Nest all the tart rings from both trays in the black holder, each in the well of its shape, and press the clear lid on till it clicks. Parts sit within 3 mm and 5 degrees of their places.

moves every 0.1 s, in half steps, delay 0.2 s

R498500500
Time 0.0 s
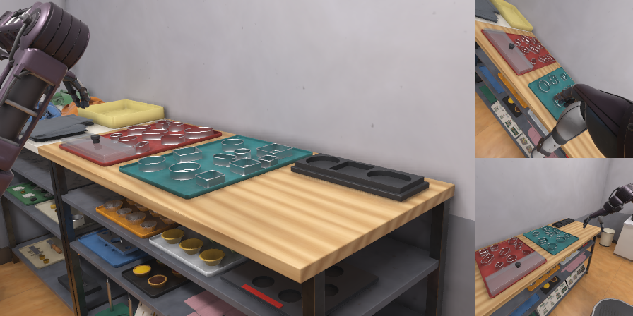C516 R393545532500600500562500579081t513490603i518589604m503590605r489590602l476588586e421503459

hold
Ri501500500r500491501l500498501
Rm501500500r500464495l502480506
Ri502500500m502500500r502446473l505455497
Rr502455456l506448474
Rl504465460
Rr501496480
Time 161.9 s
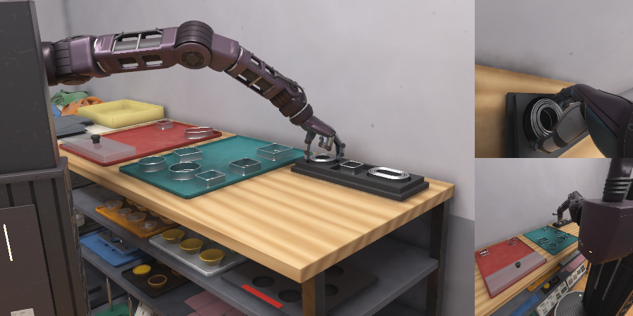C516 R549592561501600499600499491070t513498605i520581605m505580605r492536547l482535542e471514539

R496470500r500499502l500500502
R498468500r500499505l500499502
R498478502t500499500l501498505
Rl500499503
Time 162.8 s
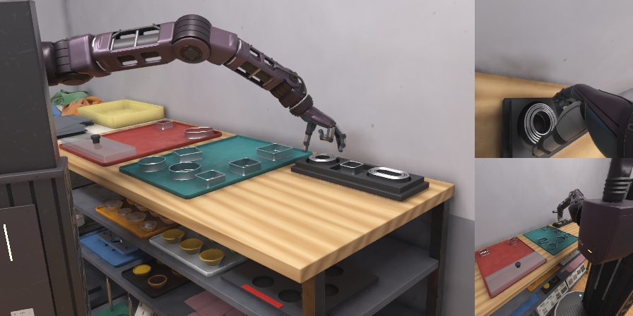C516 R549586561501600499600499491078t513494605i520585605m505584605r492534553l483532548e470511537

R475462525500504500500i500494500m500495500l500501501
R449474551502508500500t499504500i500497500m500496500
R430490574502512500500i500497500m500498500
R422498582502514502500t500508501i500495501m500496500r500501498l500500499e499476522
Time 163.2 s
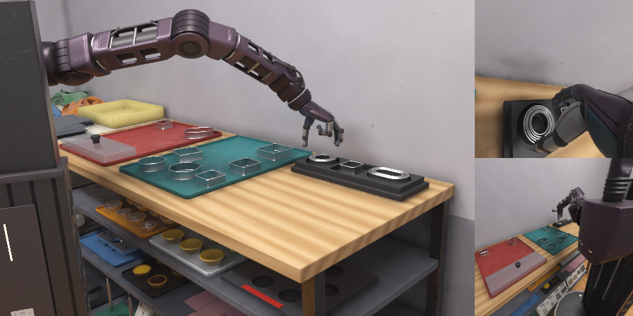C516 R544581565501600500599499489067t513499605i520578605m506579605r492533555l482533550e469504537

R434512569500512502500t500502500i500498500m500499500r499500500l500499500
R458530544t500506500i500497500m500497500r500500499l500500499
R479536521t500498499i500502500m500501500r500500501l500500501
R492524508
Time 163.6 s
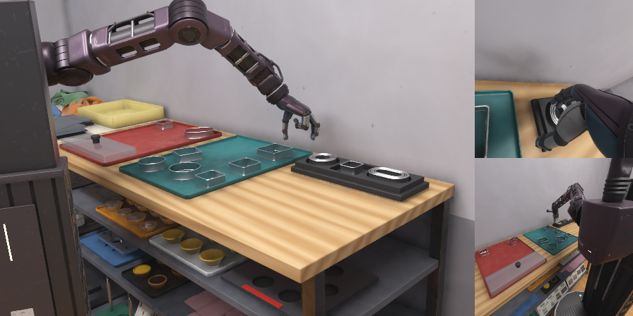C516 R532583578501600500598499481058t513504605i520574605m506576605r492534555l482532550e469501541

hold
hold
hold
R498500502 B500500504
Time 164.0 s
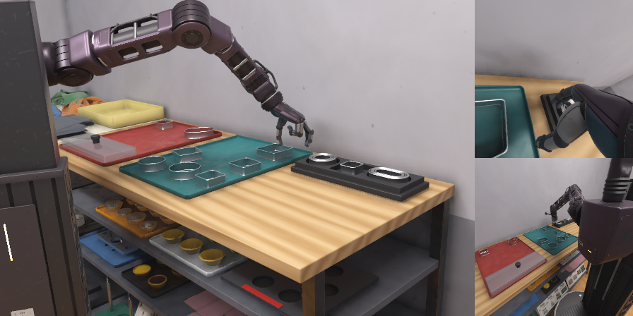C516 R532586579500600500598500481062t512503604i520576606m506577605r492534555l482533550e469503543

B501500515
B503501531
B505502546
B507503560
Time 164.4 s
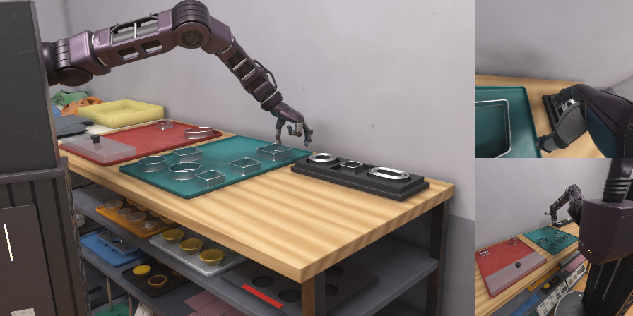C516 R530586583500600500599500484062t512502604i520576606m506577605r492534555l482533550e469503547

B507503569
B507502574
B507502574
B507502571
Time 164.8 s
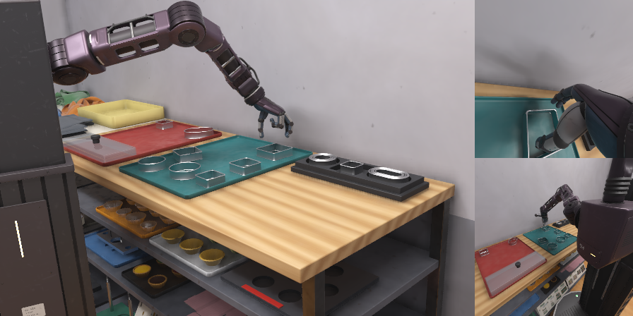C516 R514586619500600500600500504062t512502604i520576606m506577605r492534555l482533550e461503570

B507503563
B506502552
B504501537
B502501520
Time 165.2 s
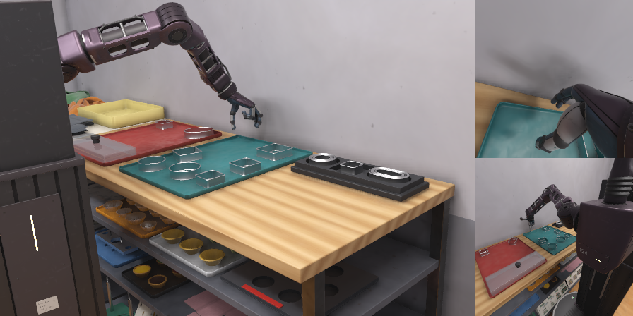C516 R493586648500600500598500522062t512502604i520576606m506577605r492534555l482533550e451503590

B501500511
B501500516
B503499531
B505500547
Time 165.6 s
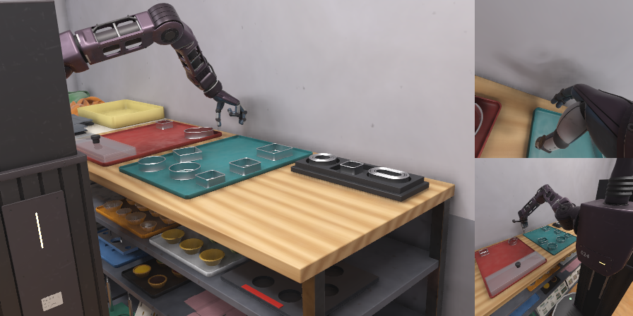C516 R488586654500600500597500526062t512502604i520576606m506577605r492534555l482533550e447503595

B507499560
B507500570
B507499574
B508500575
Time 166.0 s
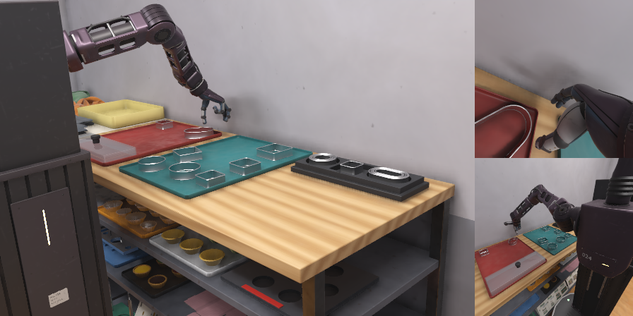C516 R468586673500600500592500539062t512502604i520576606m506577605r492534555l482533550e435503611

B508499571
B507499563
B505499552
B504500537
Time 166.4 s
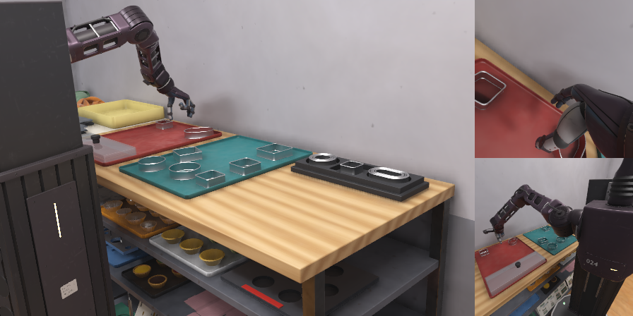C516 R435586696500600500582500557062t512502604i520576606m506577605r492534555l482533550e416503628

B502500521
hold
hold
hold
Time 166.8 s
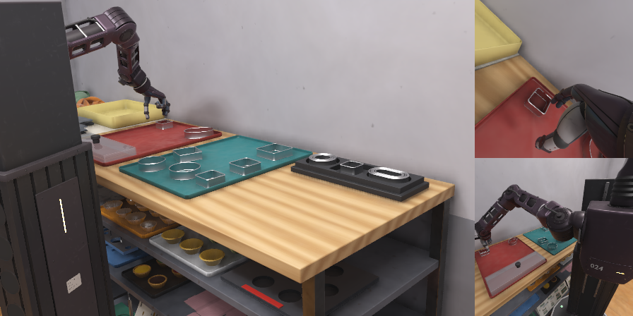C516 R419586704500600500576500565062t512502604i520576606m506577605r492534555l482533550e408503633

hold
hold
R509502521
R520504543
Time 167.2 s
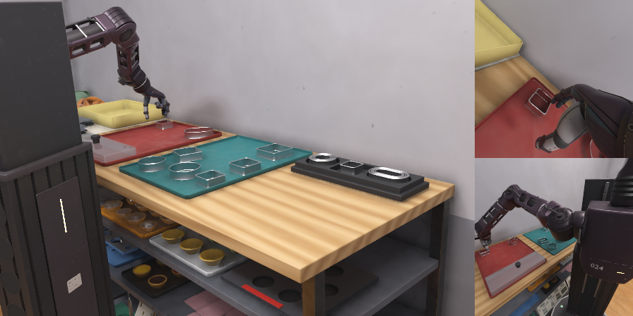C516 R419586704500600500576500565062t512502604i520576606m506577605r492534555l482533550e408503633

R527508558
R523506553
R516502535
R505498514
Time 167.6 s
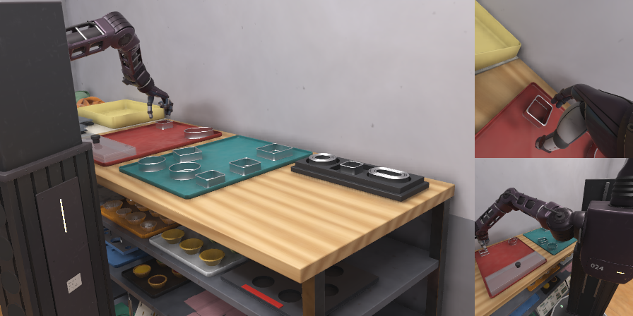C516 R424587712500600500576500565062t512502604i520576606m506577605r492534555l482533550e405509638

R500498502
hold
hold
hold
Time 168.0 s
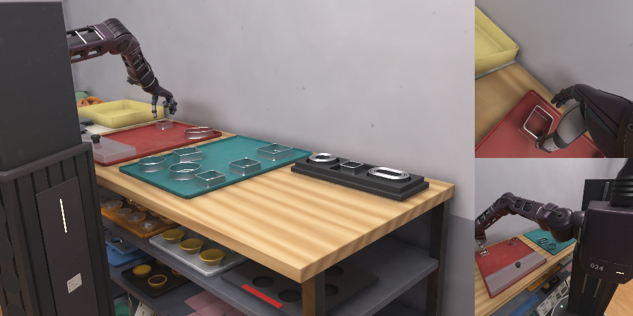C516 R425588715500600500576500565062t512502604i520576606m506577605r492534555l482533550e403511640

R496518498
R494536498
R494542498500498500500
R496534498
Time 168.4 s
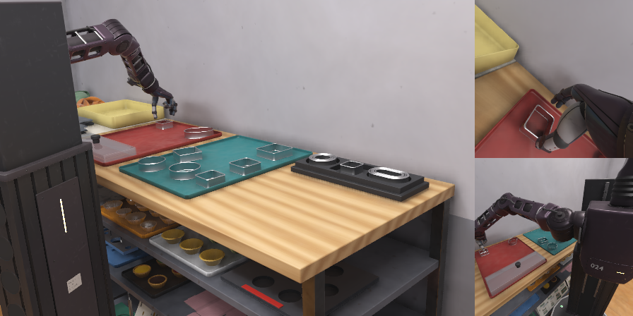C516 R425591715500600500576500565062t512502604i520576606m506577605r492534555l482533550e402513641

R496518498
hold
hold
hold
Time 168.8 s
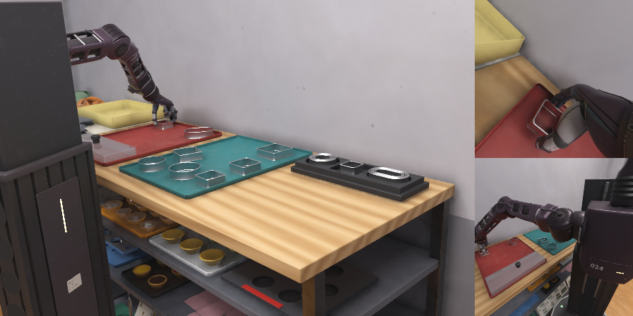C516 R425596715500600500576500565062t512502604i520576606m506577605r492534555l482533550e401515642

Rt500506500i500490500m500490500
hold
Rt500506500i500496500m500495500
Rt500501501i500497500m500497500
Rt500506500i500499499l500500499
Rt500510500i499495499m500495499r500500498l500500498
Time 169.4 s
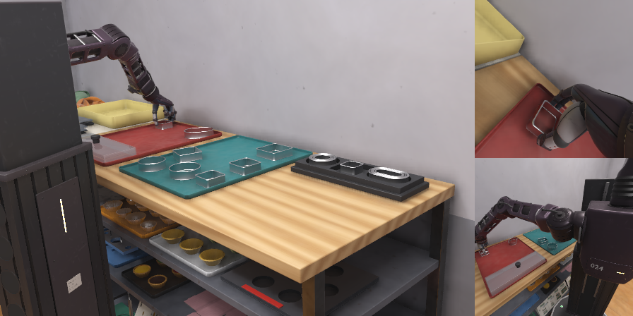C516 R425596715500600500576500565051t513506604i520569606m506570605r492534555l482533550e401515642

Rt501514499i499495500m500494499l501500498
Ri499495500r500500497l501500498
R498488498t501513499i500494500m500493499l501501498
R498466498i500493499r500500498
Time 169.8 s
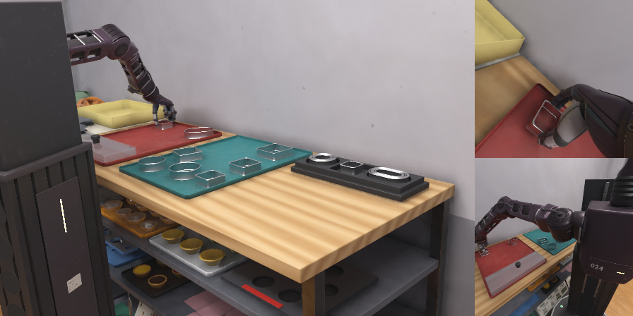C516 R425596715500600500576500565048t513508605i520569606m506569605r492534553l482533548e401515642

R498438496r500500498l500500498
R498414496500498500500
R496418492500490500500r500500498l500500498
R495442486500478500500
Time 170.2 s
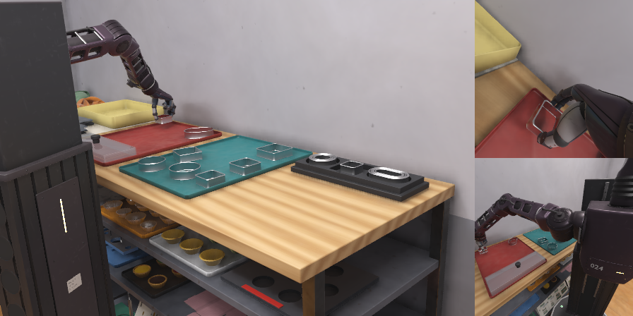C516 R425586715500600500576500566048t513508605i520568605m506568605r492534551l482533546e404510639

R495470480500468500500i499494500r500500498l500500498
R495488478500464500500
R495496478500462502500
R493500478500462502500r500501499l500501499
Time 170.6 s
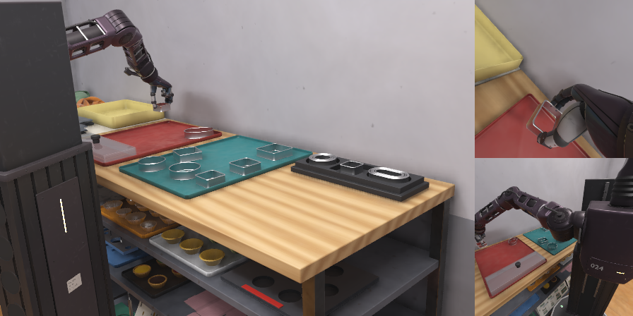C516 R424578712500600500562500578048t513508605i520568606m506568605r492534549l482533544e409504632

R493500478500462500500
R493500478500464500500
R495498480500468500500
R495498484500472500500t500513499r499501499l500501499
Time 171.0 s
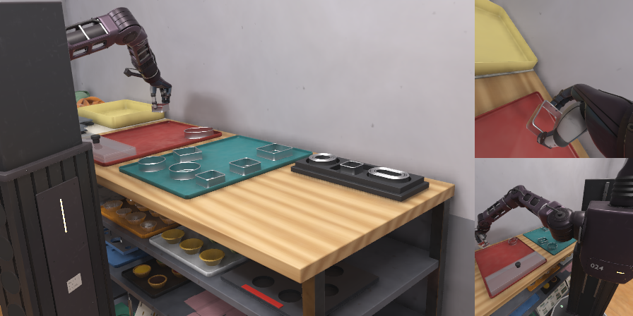C516 R423578708500600500538500592048t513508605i520568606m506568605r492535548l482534543e414503626

R497498488500480500500
hold
R496498496
R496498498500500500500
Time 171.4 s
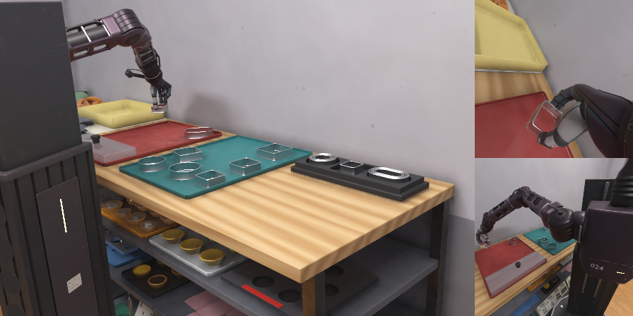C516 R423578706500600500527500596048t512508605i520568606m506568605r491535547l482535542e417505622

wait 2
B499500500
B493503495
B482508485
B469514473
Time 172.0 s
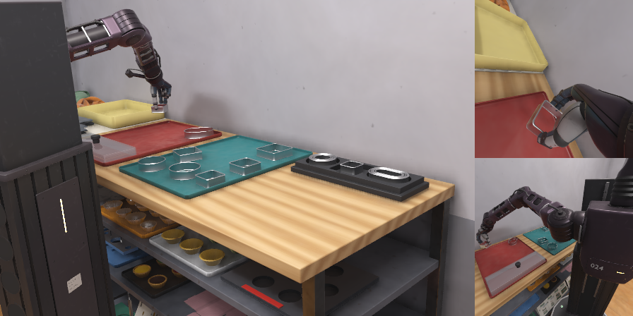C516 R424578706500600500528500596048t512508605i520568606m506568605r491535547l482535542e418505621

B457520463
B448524456
B443527451
B441528450
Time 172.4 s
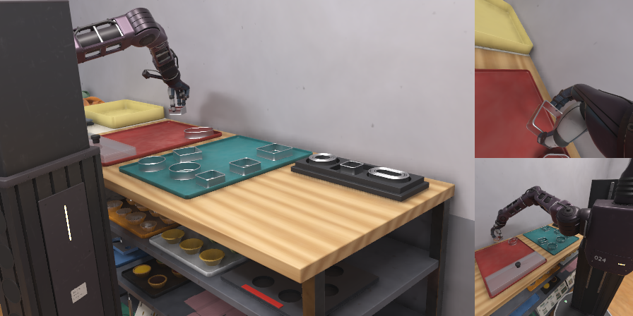C516 R456578679500600500538500592048t512508605i520568606m506568605r491535547l482535542e436504601

B443527451
B447525454
B455522460
R494500502 B465516470
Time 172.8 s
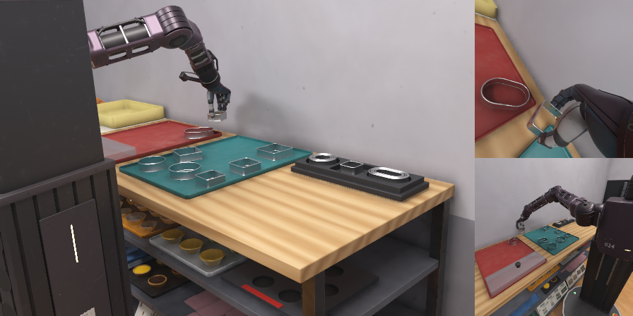C516 R489578644500600500550500586048t512508605i520568606m506568605r491535547l482535542e460505568

B477510481
B489504491
B491502493
B482502486
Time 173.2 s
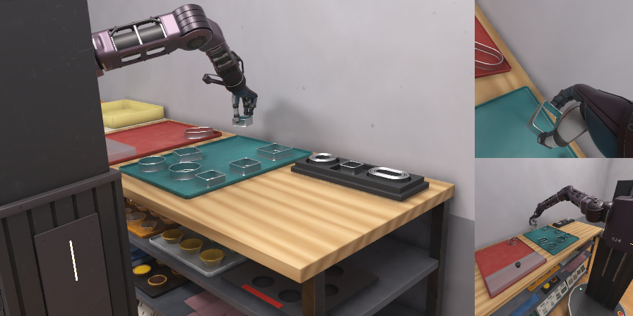C516 R500578630500600500555500584048t512508605i520568606m506568605r491535547l482535542e468505553

B468504475
B456506465
B446507458
B441508454
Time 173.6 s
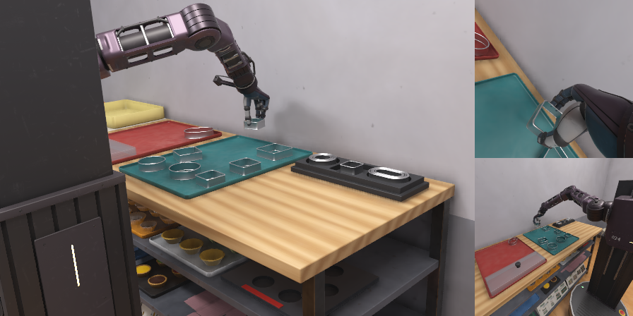C516 R515578614500600500560500580048t512508605i520568606m506568605r491535547l482535542e479505538

B438509451
B440510452
B444509455
B451507461
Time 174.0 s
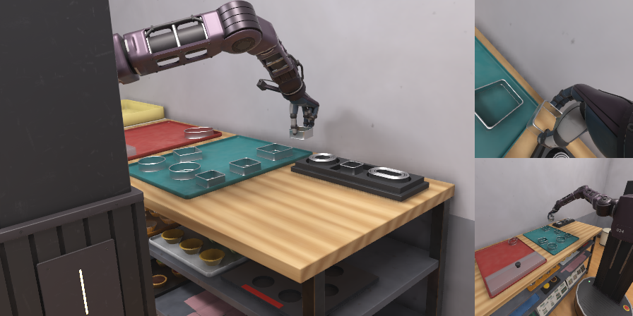C516 R546578575500600500570500571048t512508605i520568606m506568605r491535547l482535542e500505504

B460505469
B472503478
B486502489
hold
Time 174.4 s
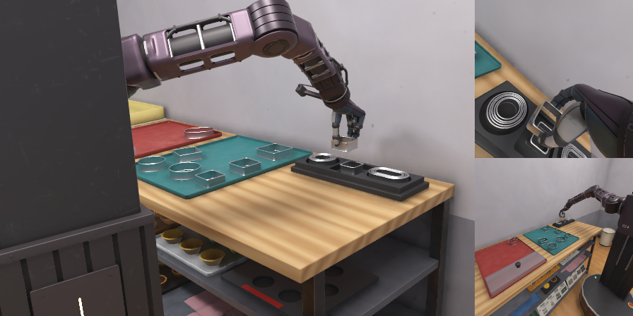C516 R563578545500600500576500565048t512508605i520568606m506568605r491535547l482535542e511505480

hold
hold
hold
hold
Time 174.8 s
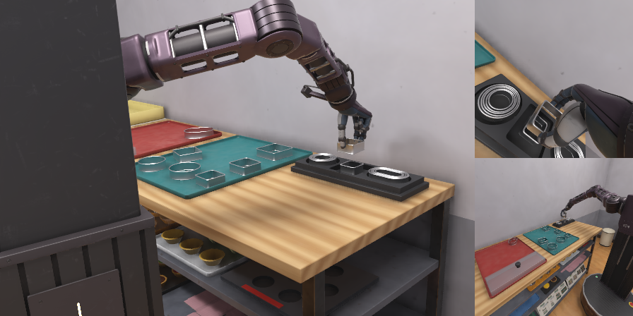C516 R563578545500600500577500564048t512508605i520568606m506568605r491535547l482535542e511505479

hold
hold
hold
hold
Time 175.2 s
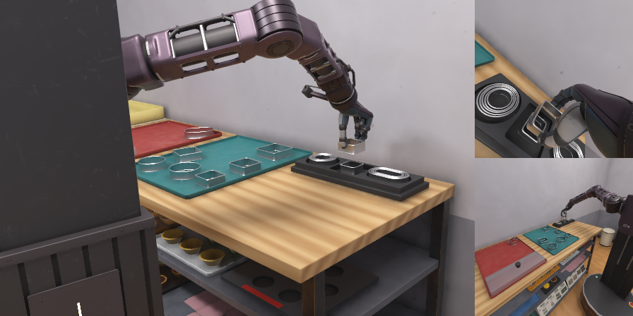C516 R564578544500600500577500564048t512508605i520568606m506568605r491535547l482535542e511505478

R498502500
R500506498
R498506500
R498504500
hold
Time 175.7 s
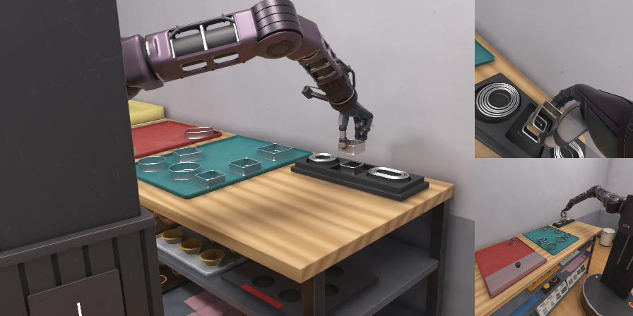C516 R564579544500600500577500564048t512508605i520568606m506568605r491535547l482535542e511505479

hold
Rt501513499i500494500m499493499r500501500
hold
hold
